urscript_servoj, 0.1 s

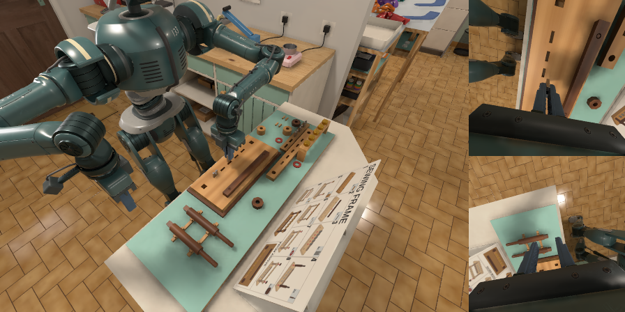R joints 96 80 -85 116 -85 99 -52, 372 -370 242, 0 0 -100, -100 1 0, 34. L joints 78 14 -91 100 78 -88 -4, 390 -13 106, 1 1 -100, 100 -1 1, 5. Torso joints 418. Base. Camera 762 -433 712, -43 52 -74, 78 62 -2
servoj([1.6692, 1.3955, -1.4847, 2.0309, -1.4772, 1.7270, -0.9163]) # right
rq_move(176) # right
servoj([1.3640, 0.2378, -1.5937, 1.7381, 1.3533, -1.5444, -0.0706]) # left
rq_move(242) # left
set_torso([0.418])
set_base([0.000, 0.000, 0.0000])

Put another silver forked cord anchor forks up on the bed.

servoj([1.3398, 0.1691, -1.6063, 1.7015, 1.3278, -1.5335, -0.0355]) # left
rq_move(254) # left
set_base([0.000, 0.000, -0.0004])
